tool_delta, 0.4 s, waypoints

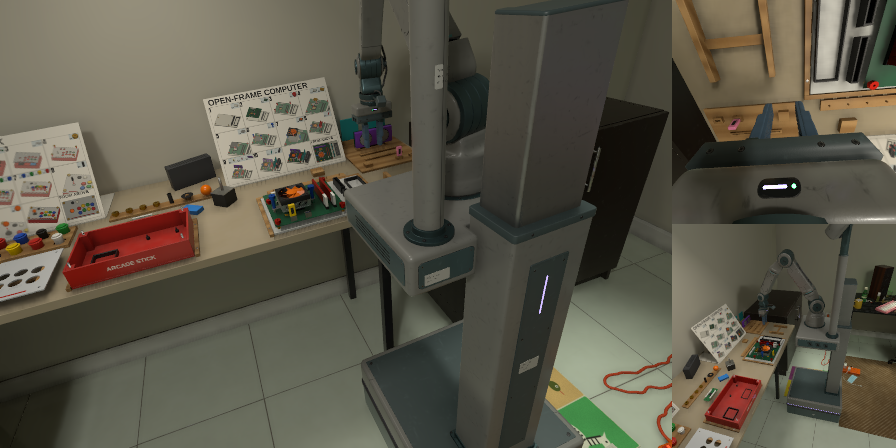R 69 429 1155, -1 100 0, -94 -1 -33, 32. Base. Camera 544, -6 52 85, 99 11 0

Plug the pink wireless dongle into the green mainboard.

R433379521500500500500 B500500500
